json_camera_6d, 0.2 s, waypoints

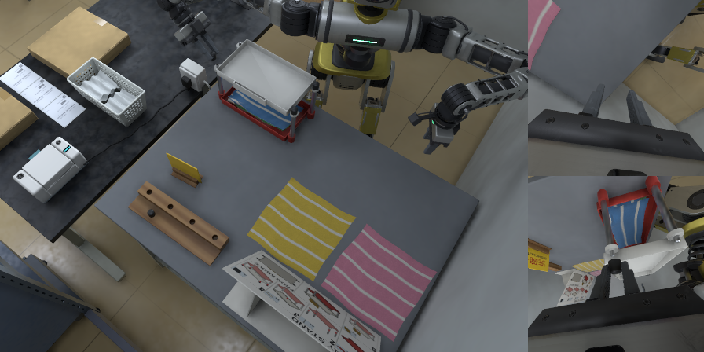R -173 -405 1352, 58 69 43, 60 -72 36, 21. L 480 -96 1191, 1 45 89, 16 -88 44, 41. Base. Camera 1236, -1 -45 -89
{"right": {"position": [-0.173, -0.405, 1.352], "rotation": [-0.552, -0.046, 0.832, 0.596, -0.720, 0.356], "gripper": 0.021}, "left": {"position": [0.480, -0.096, 1.191], "rotation": [-0.988, -0.136, 0.080, 0.157, -0.883, 0.441], "gripper": 0.041}, "base": [0.000, 0.000, 0.000]}

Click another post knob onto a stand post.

{"right": {"position": [-0.168, -0.400, 1.352], "rotation": [-0.553, -0.046, 0.832, 0.595, -0.720, 0.356], "gripper": 0.000}, "left": {"position": [0.480, -0.096, 1.191], "rotation": [-0.988, -0.136, 0.080, 0.157, -0.883, 0.441], "gripper": 0.041}, "base": [0.000, 0.000, 0.000]}
